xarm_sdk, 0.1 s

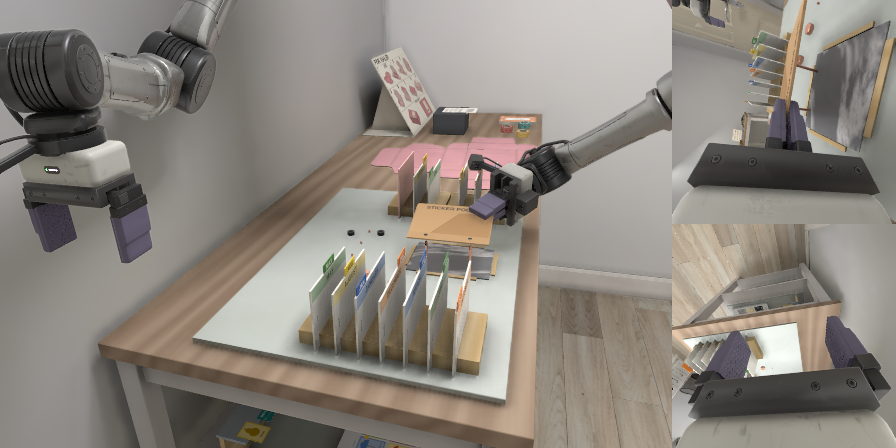R 580 -222 1005, 0 0 -100, 0 -100 0, 94. L 89 135 867, 78 -58 -23, -29 0 -96, 3. Base. Camera 949 199 1224, -85 -34 -40, -34 94 -6
right.set_servo_cartesian([579.9, -222.2, 1005.3, 180.0, 0.0, 0.0])
right.set_gripper_position(850)
left.set_servo_cartesian([88.6, 134.7, 867.2, -103.8, -9.4, -124.1])
left.set_gripper_position(23)
base.move(0.0, 0.0, 0.0)

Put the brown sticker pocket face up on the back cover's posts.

left.set_servo_cartesian([89.2, 135.7, 858.8, -104.1, -9.6, -124.1])
left.set_gripper_position(0)
base.move(-0.2, 0.0, 0.0)
